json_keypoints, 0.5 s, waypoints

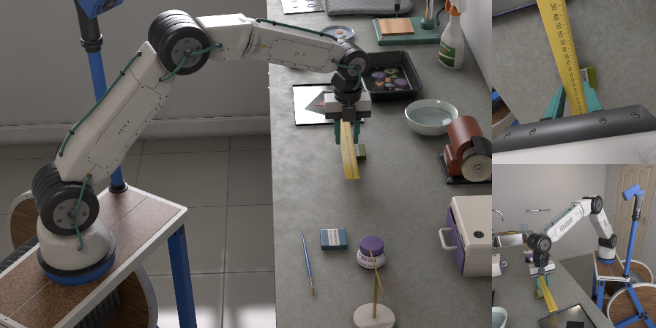R 633 556 50, 0 0 -100, 84 54 0, 33. Camera 1409 -983 1209, -47 66 -58, 84 55 -5
{"arm": {"points": [633.0, 556.2, 170.4, 610.7, 541.8, 50.3, 655.4, 570.7, 50.4]}}

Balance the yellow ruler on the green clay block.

{"arm": {"points": [648.8, 566.4, 151.8, 628.0, 552.8, 31.8, 670.2, 580.0, 31.9]}}
